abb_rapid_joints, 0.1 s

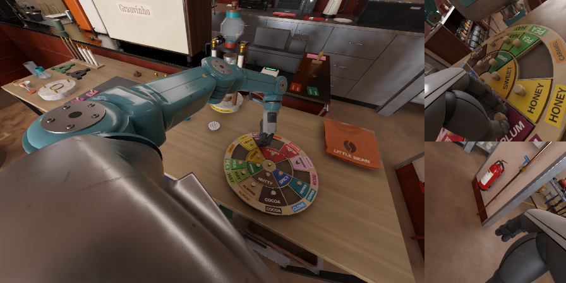R joints -6 49 49 139 55 -108 27, 328 -460 202, 0 0 -100, 94 -34 0, 96, tips 15 -12 123, 21 106 124, 4 106 125. L joints 89 25 -110 41 136 -87 -122, 528 232 38, 0 0 -100, 64 77 0, 7, tips 15 -36 124, 23 -58 125, 6 -58 125. Torso joints 315. Base. Head 52 52. Camera 112 59 524, 39 49 -78, 78 -62 0
T_ROB_R: MoveAbsJ [-6.0,48.7,48.9,139.3,55.3,-107.9,27.4], vmax, fine, tool0;
T_ROB_R: g_MoveTo 96.0;
T_ROB_R: Set_thumb [15.0,-12.0,123.1];
T_ROB_R: Set_index [21.2,105.6,124.2];
T_ROB_R: Set_middle [4.1,106.3,125.3];
T_ROB_L: MoveAbsJ [88.9,24.8,-109.7,40.6,136.2,-87.4,-121.8], vmax, fine, tool0;
T_ROB_L: g_MoveTo 7.0;
T_ROB_L: Set_thumb [14.8,-35.6,124.1];
T_ROB_L: Set_index [23.4,-57.6,125.2];
T_ROB_L: Set_middle [6.0,-57.7,124.9];
Set_torso [314.9];
Set_base [0.0,0.0,0.0];
Set_head [51.7,51.6];

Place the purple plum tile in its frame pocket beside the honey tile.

T_ROB_L: MoveAbsJ [88.9,24.8,-109.7,40.7,136.2,-87.4,-121.8], vmax, fine, tool0;
T_ROB_L: g_MoveTo 8.0;
T_ROB_L: Set_thumb [14.8,-34.5,124.2];
T_ROB_L: Set_index [23.5,-58.7,125.2];
T_ROB_L: Set_middle [6.0,-58.8,124.8];
